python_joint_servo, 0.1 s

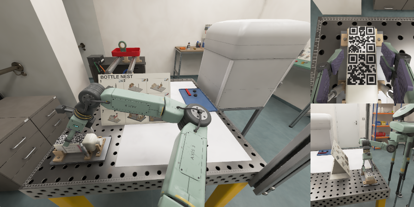R joints 28 95 -73 117 -76 66 -3, 577 359 108, -4 60 -80, 100 7 0, 67. Torso joints 605. Base. Head 0 34. Camera 244 0 503, 83 0 -56, 0 -100 0
arm.servo_j([0.490, 1.660, -1.269, 2.039, -1.321, 1.149, -0.054])
arm.gripper.move(0.067)
torso.move(0.605)
base.move(0.000, 0.000, 0.000)
head.move(-0.001, 0.600)

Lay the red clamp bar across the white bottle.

arm.servo_j([0.487, 1.699, -1.221, 2.006, -1.272, 1.188, -0.049])
